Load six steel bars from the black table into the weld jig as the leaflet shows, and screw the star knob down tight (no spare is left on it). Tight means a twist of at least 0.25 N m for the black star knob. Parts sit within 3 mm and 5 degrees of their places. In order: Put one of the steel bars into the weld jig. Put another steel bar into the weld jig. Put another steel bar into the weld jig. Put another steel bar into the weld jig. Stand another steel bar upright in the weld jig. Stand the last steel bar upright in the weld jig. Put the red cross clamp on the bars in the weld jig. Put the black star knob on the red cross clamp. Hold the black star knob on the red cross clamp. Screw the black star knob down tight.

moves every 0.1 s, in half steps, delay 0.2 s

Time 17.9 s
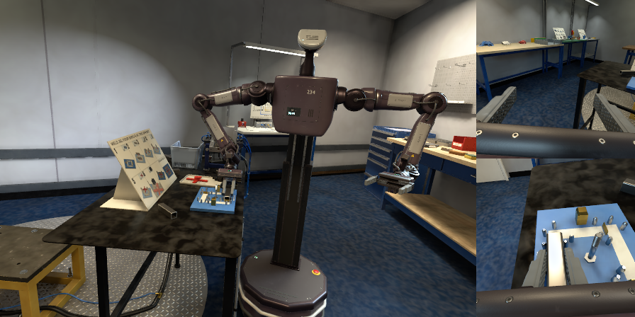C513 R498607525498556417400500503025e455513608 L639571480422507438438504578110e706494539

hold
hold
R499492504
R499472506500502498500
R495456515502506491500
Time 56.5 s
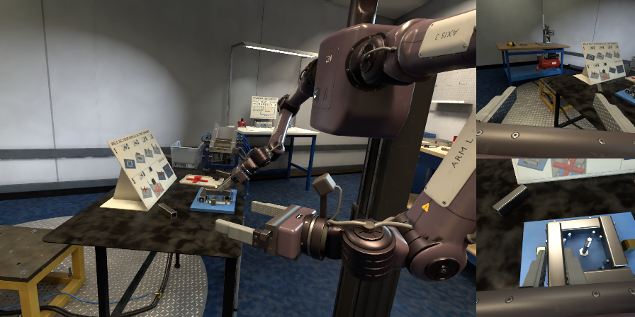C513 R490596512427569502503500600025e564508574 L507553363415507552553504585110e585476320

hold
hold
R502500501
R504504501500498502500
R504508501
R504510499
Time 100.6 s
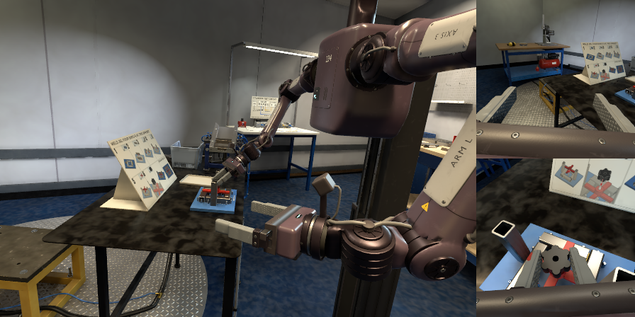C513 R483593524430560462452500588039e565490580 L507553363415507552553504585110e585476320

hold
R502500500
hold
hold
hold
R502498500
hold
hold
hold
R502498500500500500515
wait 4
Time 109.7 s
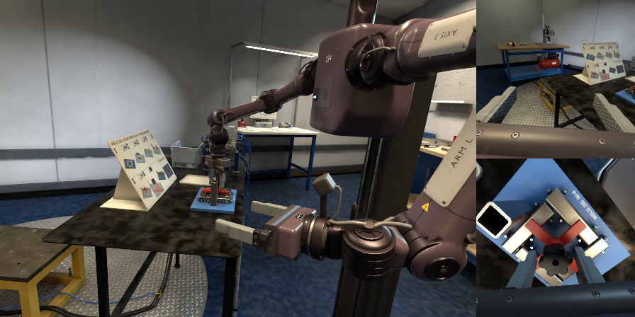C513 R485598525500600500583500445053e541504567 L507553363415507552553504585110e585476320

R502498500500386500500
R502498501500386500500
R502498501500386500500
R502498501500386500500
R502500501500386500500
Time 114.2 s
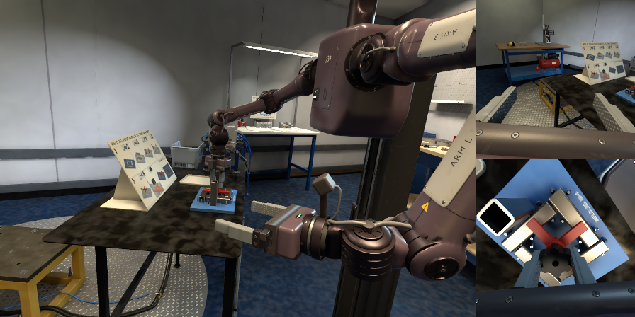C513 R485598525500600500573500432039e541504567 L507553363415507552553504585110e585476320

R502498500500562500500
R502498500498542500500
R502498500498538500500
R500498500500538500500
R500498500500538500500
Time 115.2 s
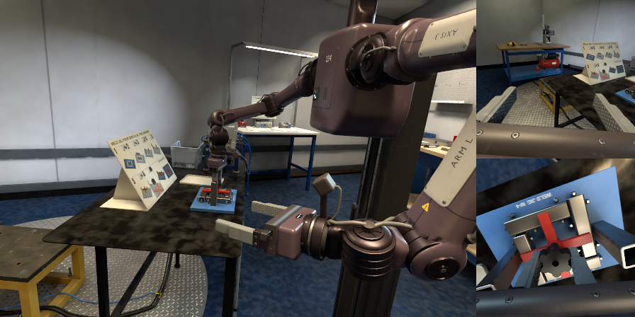C513 R485598525500600500471500404039e543508566 L507553363415507552553504585110e585476320

R502498500498536500500
R502498500500526500500
hold
hold
hold
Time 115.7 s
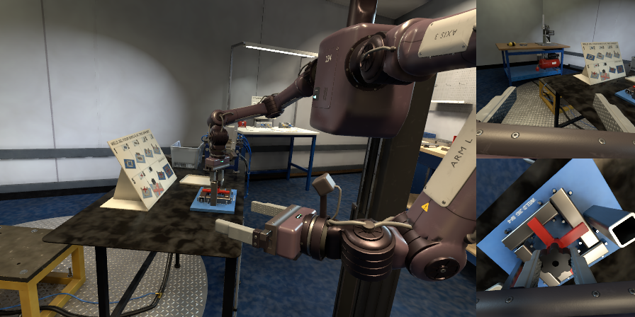C513 R485598525500600501441501419039e544510565 L507553363415507552553504585110e585476320

R500498500498500500515
R500498500498500500514
hold
hold
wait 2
R505500503500486500500e497492503
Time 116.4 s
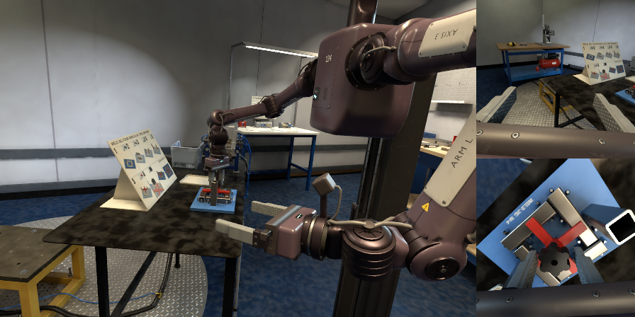C513 R485598525500600500441500420053e544510565 L507553363415507552553504585110e585476320

R505500503500442500500
R502498501500404500500
R502500500500390500500
R502500500500386500500
R502498501500384500500
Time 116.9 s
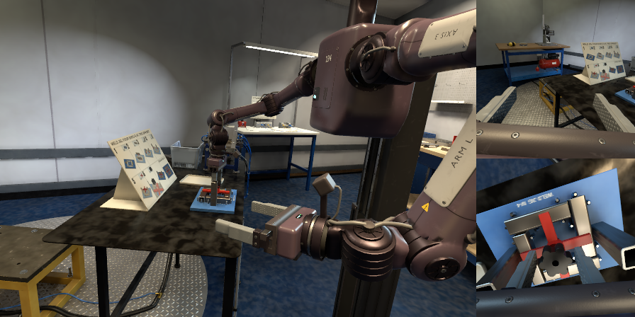C513 R485598525500600500487500401053e543508566 L507553363415507552553504585110e585476320

R500498502498386500500
R502498501500386500500
R502498501500386502500e490484502
R502500500500386500500
R502500501500386500500
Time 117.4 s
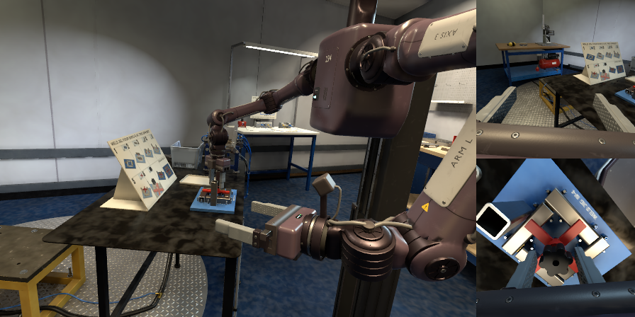C513 R485598525500600500582500443053e541505567 L507553363415507552553504585110e585476320

R502498500498386500500
R502498501500386500500
R500498502500386500500
R502500501500384500500
R502500501500384500500e492486500
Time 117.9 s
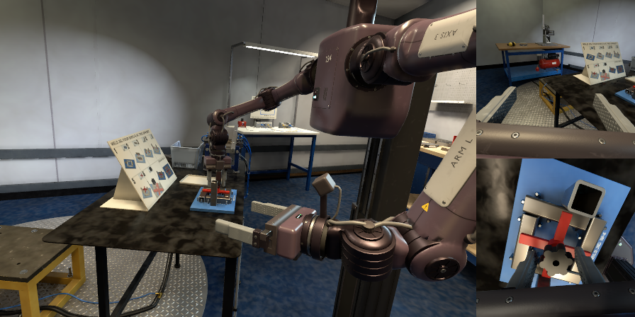C513 R485598525501600500589499546053e540501567 L507553363415507552553504585110e585476320

R502498501500386500500
R500498502498386500500
R502500501498386500500
R502498501500386502500
R502498500500386502500
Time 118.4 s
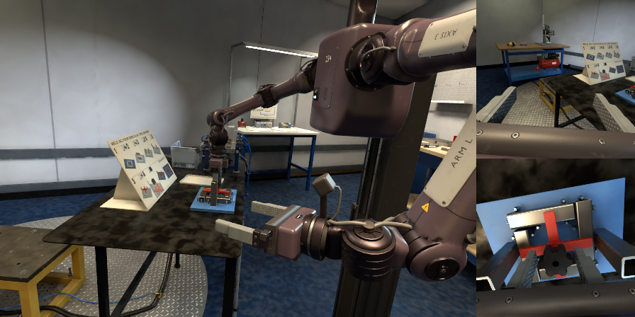C513 R485598525501600500500500600053e538498567 L507553363415507552553504585110e585476320

R502500500500386500500e487484497
R502500501500386500500
R500498502500386500500
R502498501500400500500
R500498500500444500500
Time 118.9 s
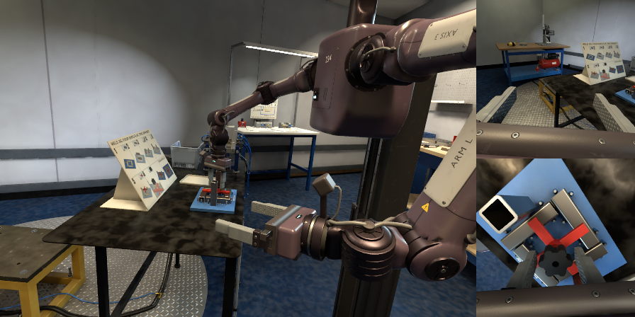C513 R485598525500600500411500546053e536494567 L507553363415507552553504585110e585476320

R502500501500482500500
hold
hold
R502498501500502500460
R502498501500502500460
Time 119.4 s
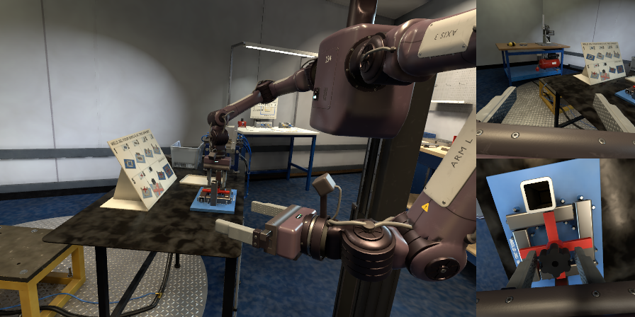C513 R485598525500600500401500511053e535493567 L507553363415507552553504585110e585476320

R502500501500500500460
hold
hold
R502498500500500500460
hold
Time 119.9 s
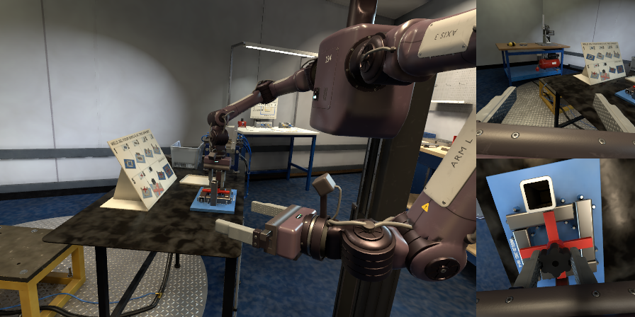C513 R485598525500600501401500511039e535493567 L507553363415507552553504585110e585476320

hold
R502498500500514500500
R502498500500558500500
R502498500498598500500
R502498500498612500500
R502498500500612500500
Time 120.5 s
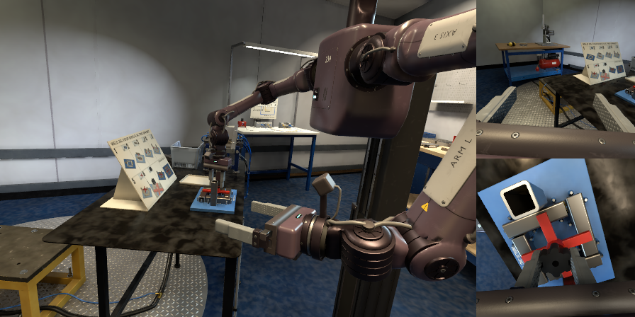C513 R485598525500600500408500540039e536494567 L507553363415507552553504585110e585476320

R500498500500614500500
R500498500498614500500e501508498
R502498500500614500500
R502498500500614500500
R500498502500614502500
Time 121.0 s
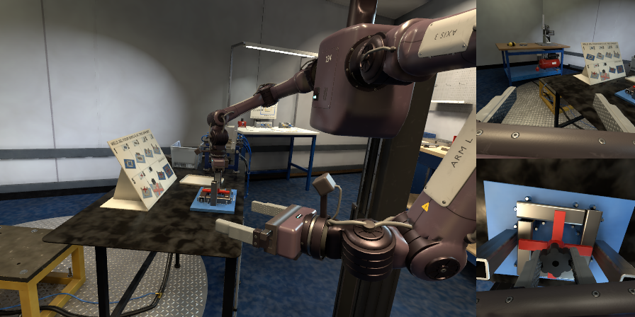C513 R485598525500600500492500600039e537497567 L507553363415507552553504585110e585476320

R500498502500614500500
R500498502500614500500
R500498502500614502500
R500498502500616502500e501508498
R502498501500616500500
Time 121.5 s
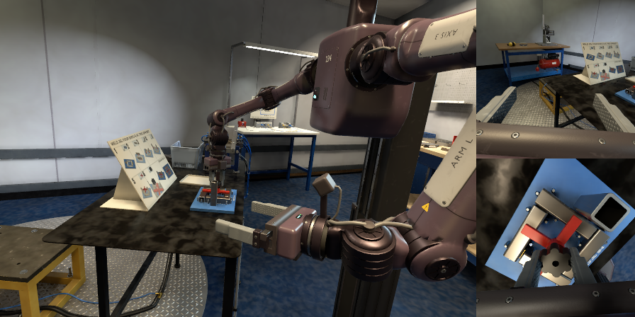C513 R485598525500600500585500553039e539501567 L507553363415507552553504585110e585476320

R502498501500614500500
R502498501500614500500
R502498501500614500500
R502498501500604500500
R502498501500576500500
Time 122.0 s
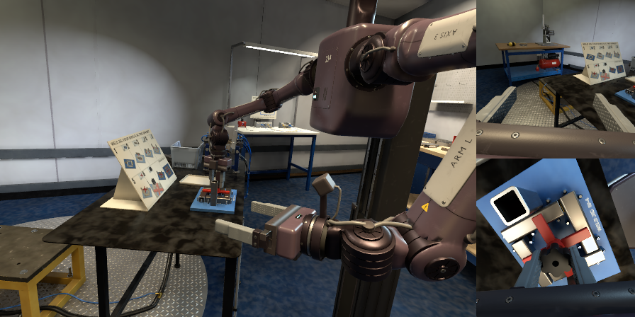C513 R485598525500600500586500449039e541504567 L507553363415507552553504585110e585476320

R502498501500550500500
R502498501500540500500
R502498501500538500500
R502498501500536500500
R502498501500536500500e495500497
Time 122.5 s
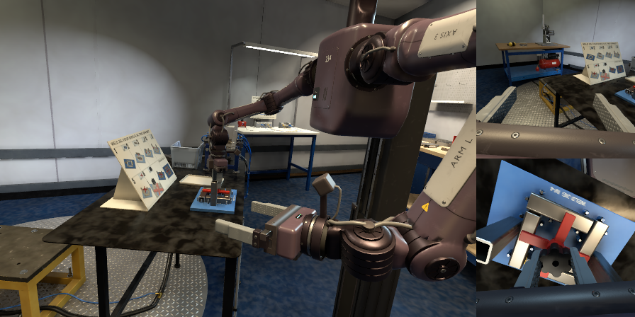C513 R485598525500600500542500409039e542506567 L507553363415507552553504585110e585476320

R502498501500538500500
R502498501500538500500
R502498501500538500500
R502498501500538500500
R502498501500538500500
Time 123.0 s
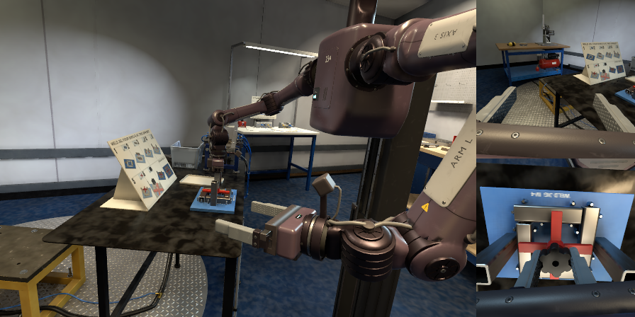C513 R485598525500600500507500400039e543507567 L507553363415507552553504585110e585476320

R502498501500536500500
R502498501500536500500
R502498501500538500500
R502498501500538500500
R502498501500538500500
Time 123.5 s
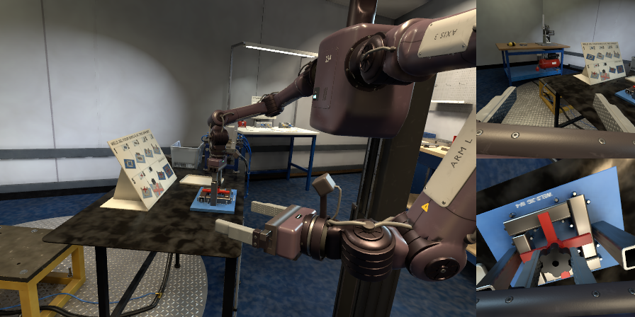C513 R485598525500600500471500404039e543508566 L507553363415507552553504585110e585476320

R502498501500538500500
R502498501500532500500
R502498501500518500500
hold
hold
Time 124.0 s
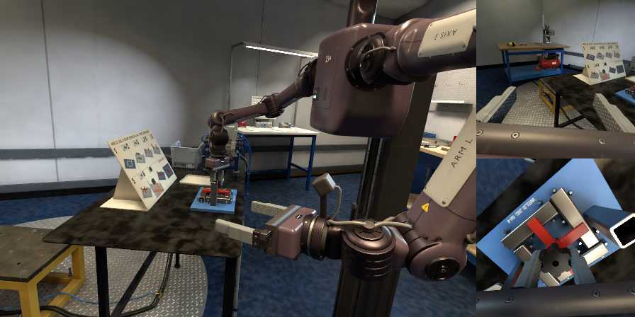C513 R485598525500600500442500419039e544509566 L507553363415507552553504585110e585476320

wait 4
R502498501500500500514
hold
hold
hold
R502498501
hold
R502498501500486500500
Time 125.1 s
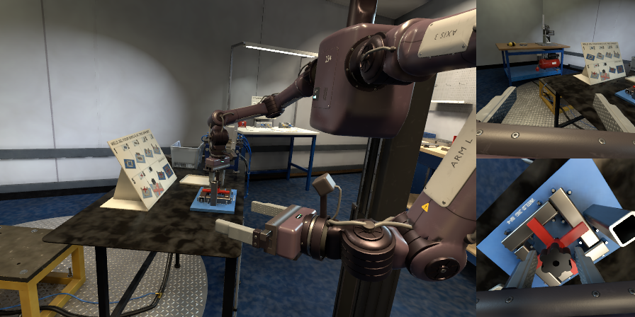C513 R485598526500600500441500419053e544509566 L507553363415507552553504585110e585476320

R502498500500442500500
R502500500500404500500e488486501
R502500501500388500500
R500498502500386500500
R502498501500386500500
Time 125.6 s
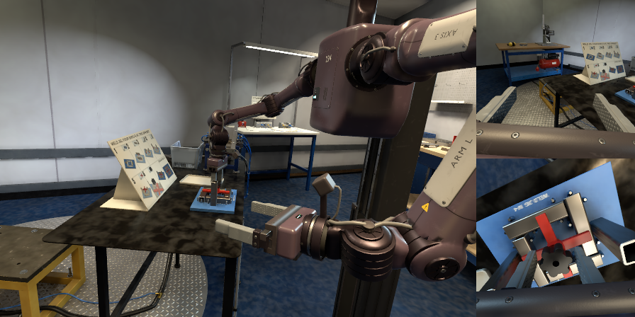C513 R486598525500600500477500403053e543508566 L507553363415507552553504585110e585476320

R502498501500386500500
R502500501500386500500
R500498500500386500500
R502500501500386500500
R502498501500386500500e490484500
